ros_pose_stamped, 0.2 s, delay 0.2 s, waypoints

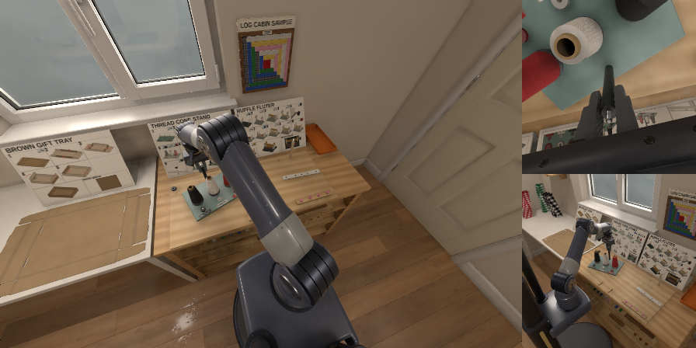R 621 232 888, 1 0 -100, -4 100 0, 15. Base. Camera 14 131 1533, 60 -19 -78, -31 -95 0
pose: {position: {x: 0.6213, y: 0.2321, z: 0.8883}, orientation: {x: -0.021, y: 1.000, z: -0.001, w: 0.003}}
gripper: {position: 0.0154}
base: {forward: 0.0000, left: 0.0000, turn_left: 0.000}

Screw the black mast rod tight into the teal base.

pose: {position: {x: 0.6211, y: 0.2320, z: 0.8884}, orientation: {x: 0.123, y: 0.992, z: -0.001, w: 0.004}}
gripper: {position: 0.0071}
base: {forward: -0.0002, left: 0.0000, turn_left: 0.000}
